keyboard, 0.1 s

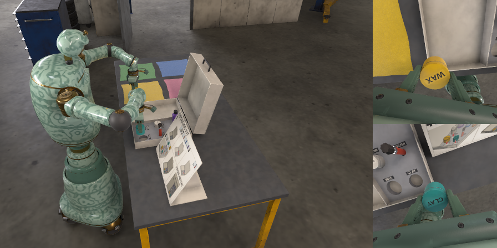R -247 989 1235, -1 100 0, 16 0 -99, 48. L -332 985 1636, 1 100 0, -9 0 -100, 57. Base. Camera 1160, 1 61 79, 100 -1 0

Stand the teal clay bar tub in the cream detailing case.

R> x6 L> x6
